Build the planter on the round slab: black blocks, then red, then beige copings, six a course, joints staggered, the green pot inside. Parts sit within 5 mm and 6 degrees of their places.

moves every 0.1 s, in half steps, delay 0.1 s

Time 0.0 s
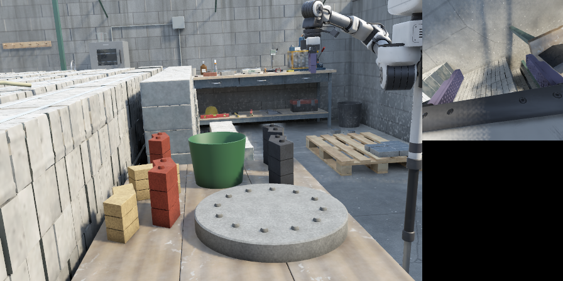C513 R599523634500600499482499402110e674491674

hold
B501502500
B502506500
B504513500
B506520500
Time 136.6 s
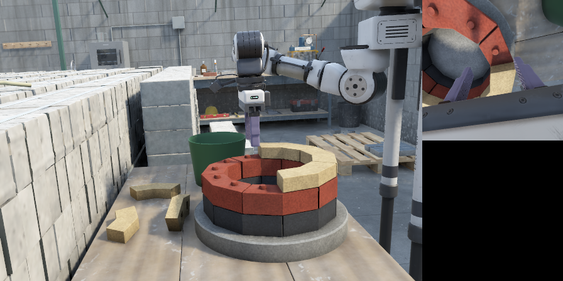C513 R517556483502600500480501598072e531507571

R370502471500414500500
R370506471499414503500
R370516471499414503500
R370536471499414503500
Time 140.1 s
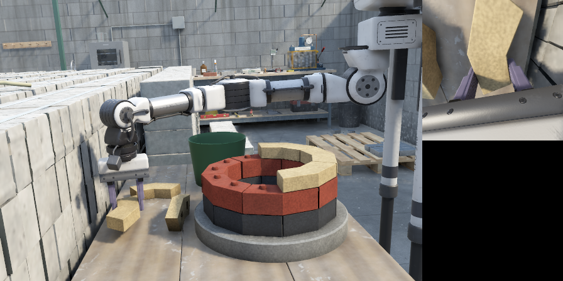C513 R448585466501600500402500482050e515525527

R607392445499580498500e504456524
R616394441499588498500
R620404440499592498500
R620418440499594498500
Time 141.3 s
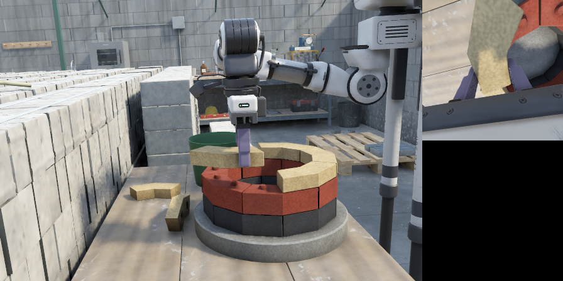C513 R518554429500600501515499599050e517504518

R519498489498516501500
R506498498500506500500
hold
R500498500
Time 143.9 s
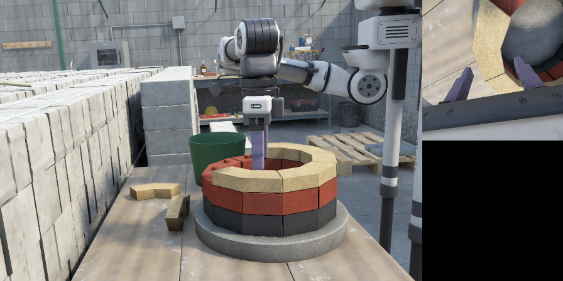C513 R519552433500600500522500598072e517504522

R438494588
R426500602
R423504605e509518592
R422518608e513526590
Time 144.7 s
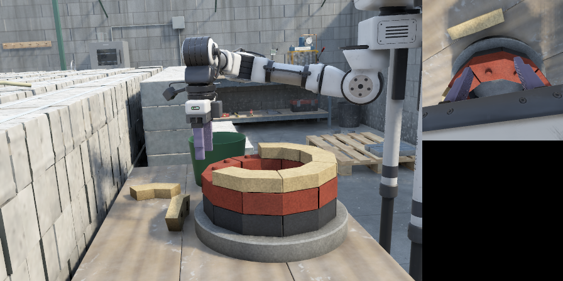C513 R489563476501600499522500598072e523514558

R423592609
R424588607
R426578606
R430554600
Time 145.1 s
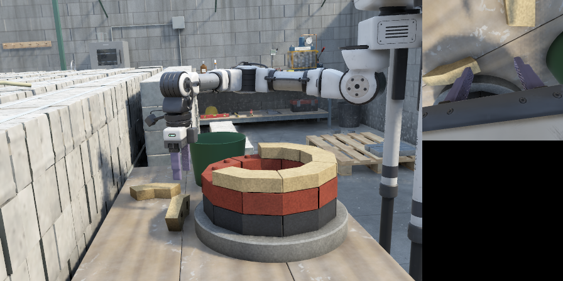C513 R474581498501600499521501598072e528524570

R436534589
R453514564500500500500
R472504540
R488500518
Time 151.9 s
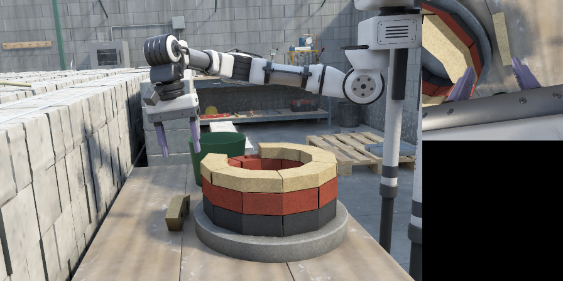C513 R476559466514599498402515514062e517515540

R485584500500498500500
R496576500
R500556500
R501536502
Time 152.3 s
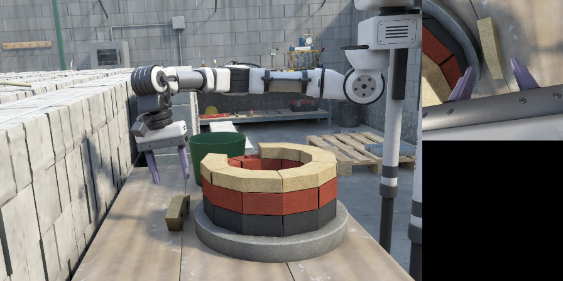C513 R474577466515599498402515513062e516522540

R500516500
hold
R500500500
hold
hold
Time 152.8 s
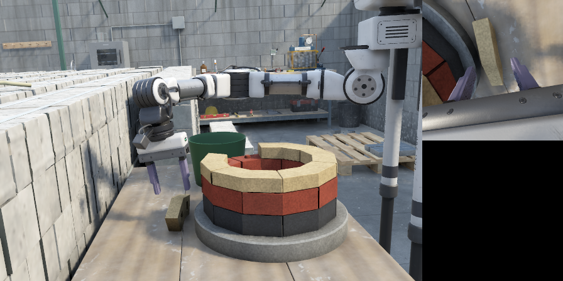C513 R474579466515599498402515513062e516523540

hold
R501514502
R503530501
R504540500
R504538498500500500460
R504530500500500500460
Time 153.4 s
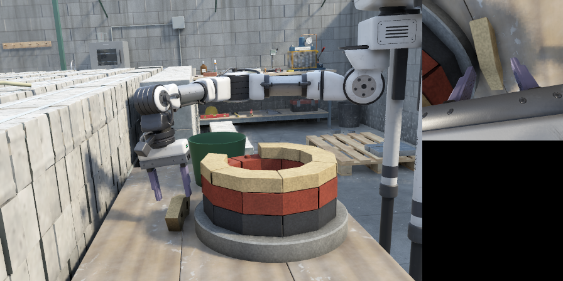C513 R474586466515599498402515513062e516527541

R504522498500500500460
hold
R500502500500500500462
hold
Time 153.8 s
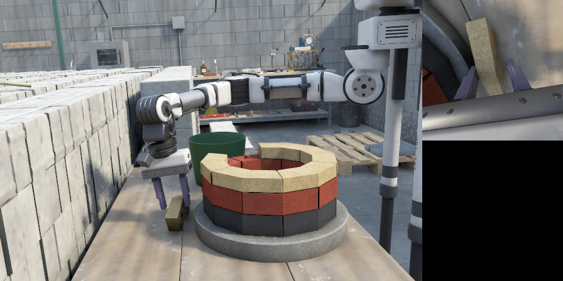C513 R475589466515599498402515513030e516528541

hold
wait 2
R500490500
R496478502499498503500
R490460507499488509500
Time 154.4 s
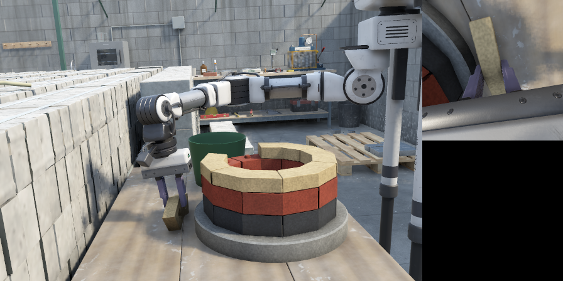C513 R474587466514599498402514513030e517527541

R480456513501478517500
R466464521499462529500e509478531
R454482529497448538500e512492547
R446494532492440543500e519500564
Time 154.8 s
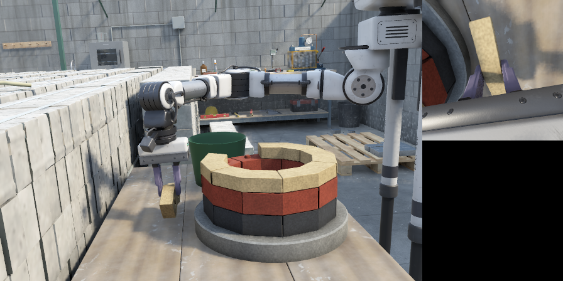C513 R469581470499600499400499492030e518523547

R445500530487438545500
R445516530481436543500
R446522527476436541500
R454518524475440537500
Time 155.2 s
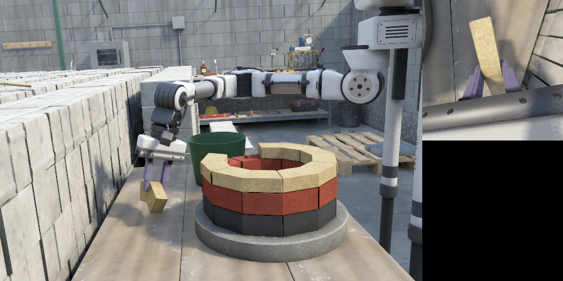C513 R456584476470592477423462448030e525529564

R461506521474448531500
R472498516479462522500
R482498510486476513500
hold
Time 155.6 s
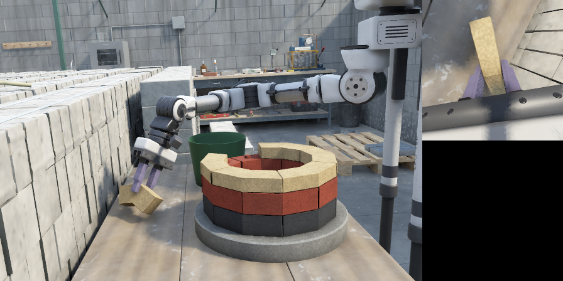C513 R450585480464582456447443437030e531539573

R498496501
R500496500498500501500
hold
R501498502
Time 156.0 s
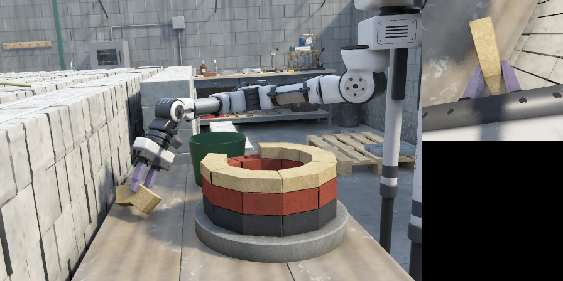C513 R450585480464581453450441436030e531540573

hold
hold
R502506499499498503500
R502516499
R502518499498498501500
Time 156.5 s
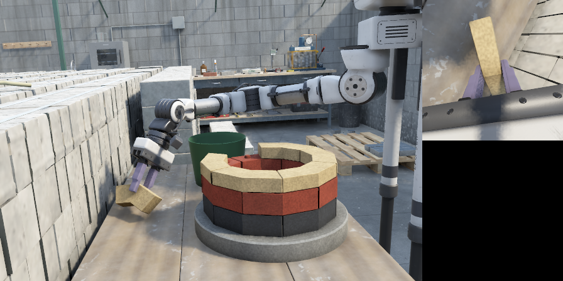C513 R450586480464580453451441436030e532541574

R500514500
R500508500
R500506500500500500540
R500502500500500500540
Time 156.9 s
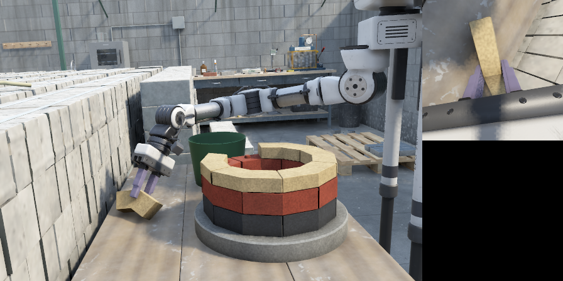C513 R450589480464580452451440436030e532542573

R500502500500500500540
R500502500500500500540
R500502500500500500540
R500502500500500500540
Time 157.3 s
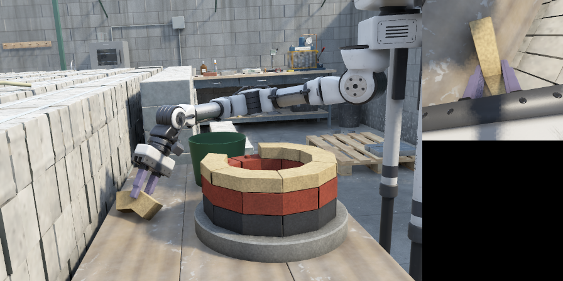C513 R450589480464580452451440436043e532542573

R500500500500500500540
R500500500500500500540
R500498500500500500531
hold
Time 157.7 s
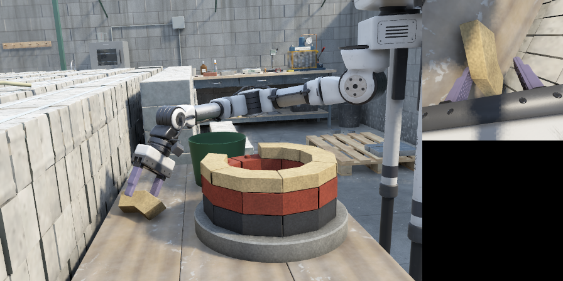C513 R450589480464580452451440436080e532542573

hold
hold
hold
R502500504
R505500507
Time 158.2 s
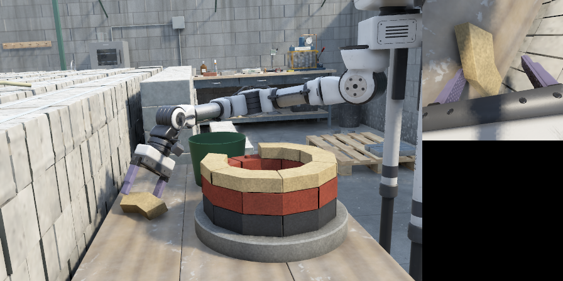C513 R450589480464580452451440436096e532542574

R508502509
R509502511
R510502513
R510500513
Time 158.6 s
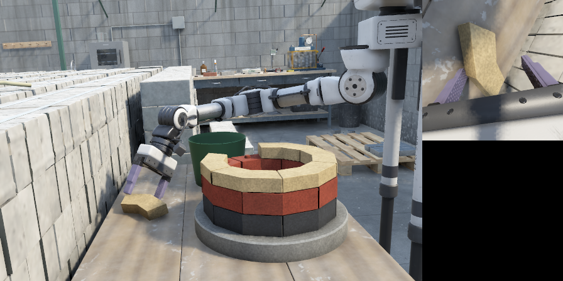C513 R452589482464580452451440436096e534543576

R509498511
R506500508
R502502506
hold
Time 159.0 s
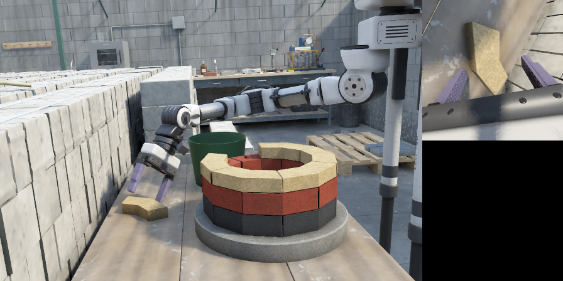C513 R453589484464580452451440436095e535543578

hold
hold
R503500497504502494500
R503500492510506489500
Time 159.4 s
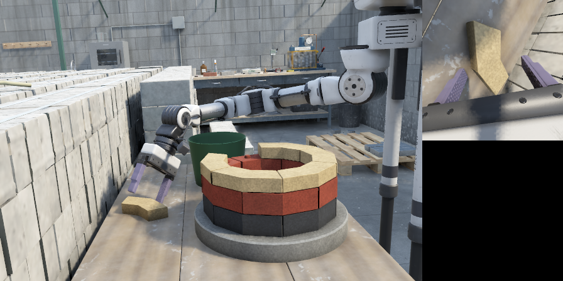C513 R454589484466582454449443436095e535542577

R505502487520510481500
R508506483526514476500
R510512483530518469500
R513518484534518468500
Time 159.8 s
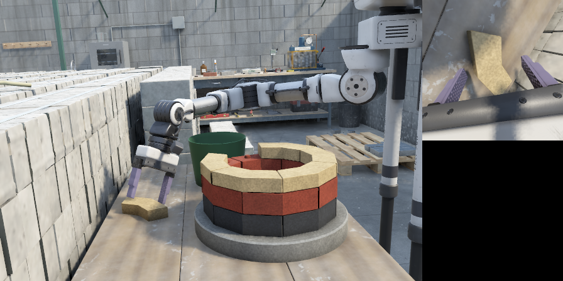C513 R455591481477593471436463433095e526534566

R513520484532518469500
R513522486529516472500
R510522489525514476500
R508520492519510483460
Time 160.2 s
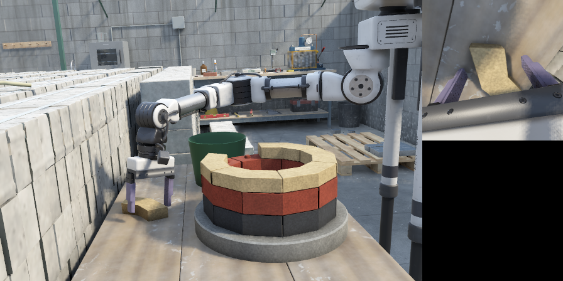C513 R457596478495600493423492436095e519529550

R505514496512506488460
R504508498508504492460
hold
R502502499500500500460
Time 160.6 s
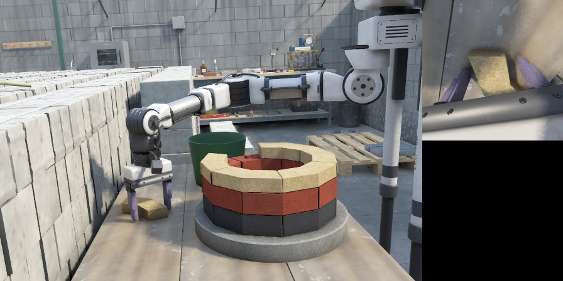C513 R458598477501600500421501439061e517529544

R500500500500500500469
hold
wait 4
R499500503
hold
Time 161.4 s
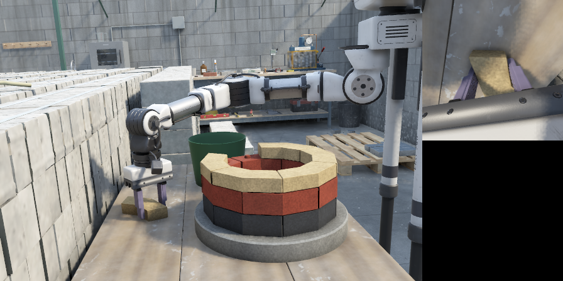C513 R458598477501600499421501439050e517529544

hold
hold
R500490500
R500476500
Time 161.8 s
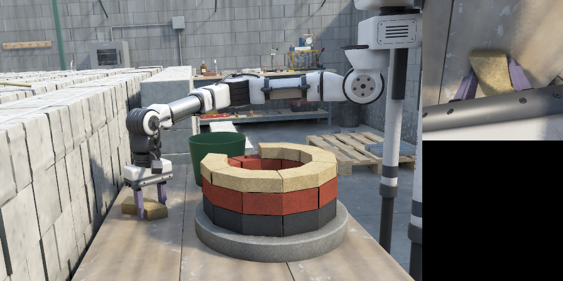C513 R458598478502600500421501439050e517529544

R499448498
R502426499
R506408499501496502500
R514400503501492502500
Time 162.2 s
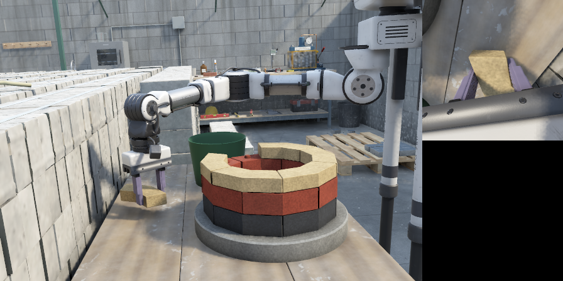C513 R459584478501600500421501438050e517522545

R537398506500480500500
R562400512500466500500e519456544
R590406516501448502500
R611414520501436502500
